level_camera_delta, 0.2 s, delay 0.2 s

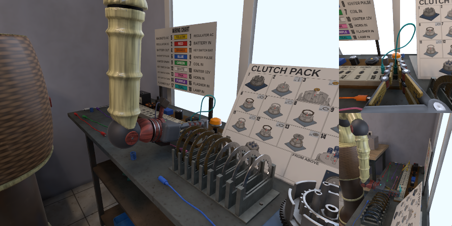R 85 266 655, 74 22 64, 66 -1 -76, 11. Camera 330, -1 31 95, 100 3 0

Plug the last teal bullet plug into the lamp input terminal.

R499505500498500503489
